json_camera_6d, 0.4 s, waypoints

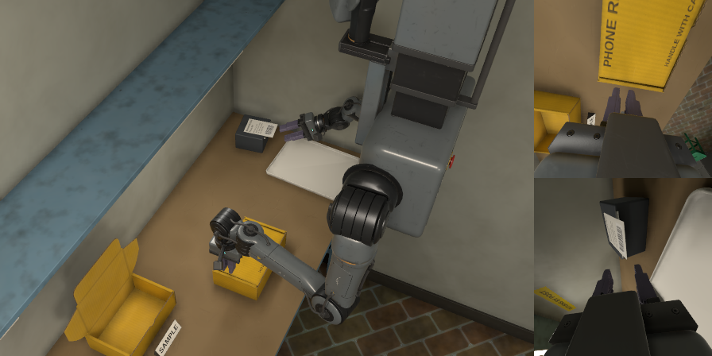R 68 -167 2172, -93 23 30, 38 64 67, 40. L -115 264 1745, -2 67 74, 91 31 -26, 14. Base. Camera 1603, 2 -67 -74
{"right": {"position": [0.068, -0.167, 2.172], "rotation": [0.046, -0.731, 0.681, 0.377, 0.644, 0.666], "gripper": 0.040}, "left": {"position": [-0.115, 0.264, 1.745], "rotation": [0.403, -0.673, 0.620, 0.915, 0.309, -0.260], "gripper": 0.014}, "base": [0.000, 0.000, 0.000]}

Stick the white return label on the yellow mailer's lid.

{"right": {"position": [0.069, -0.185, 2.201], "rotation": [0.274, -0.713, 0.646, 0.347, 0.699, 0.625], "gripper": 0.040}, "left": {"position": [-0.115, 0.264, 1.745], "rotation": [0.403, -0.673, 0.621, 0.915, 0.309, -0.259], "gripper": 0.014}, "base": [0.000, 0.000, 0.000]}
